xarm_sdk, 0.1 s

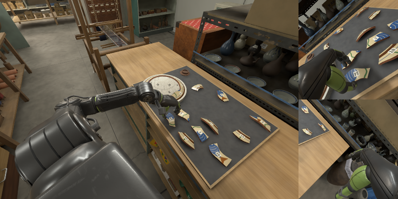R 333 -353 363, 0 0 -100, 100 0 0, 96, tips 15 -12 123, 21 106 124, 4 106 125, -13 107 122, -28 104 102. L 442 271 63, 8 -10 -99, -94 33 -11, 50, tips 15 -14 124, 24 -79 125, 6 -79 125, -10 -40 66, -21 -39 59. Base. Head 46 46. Camera 77 57 592, 49 50 -72, 71 -70 0
right.set_servo_cartesian([332.7, -353.4, 362.8, -179.9, -0.1, 90.0])
right.set_gripper_position(850)
right.move_thumb(15.0, -12.1, 123.1)
right.move_index(21.1, 105.7, 124.2)
right.move_middle(4.0, 106.3, 125.3)
right.move_ring(-12.5, 106.7, 121.6)
right.move_little(-28.1, 104.4, 102.2)
left.set_servo_cartesian([441.6, 270.6, 62.5, -173.7, -3.7, -109.9])
left.set_gripper_position(442)
left.move_thumb(14.8, -14.1, 124.4)
left.move_index(23.8, -78.9, 125.2)
left.move_middle(6.5, -79.1, 125.2)
left.move_ring(-9.7, -40.0, 65.7)
left.move_little(-20.8, -39.4, 59.5)
base.move(0.0, 0.0, 0.0)
head.move(45.5, 45.8)

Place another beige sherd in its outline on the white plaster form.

right.move_thumb(14.9, -12.0, 123.1)
left.set_servo_cartesian([442.8, 268.3, 39.8, -173.6, -3.7, -109.9])
left.set_gripper_position(445)
left.move_thumb(14.9, -13.7, 124.3)
left.move_little(-21.4, -39.7, 59.6)
head.move(45.4, 45.8)
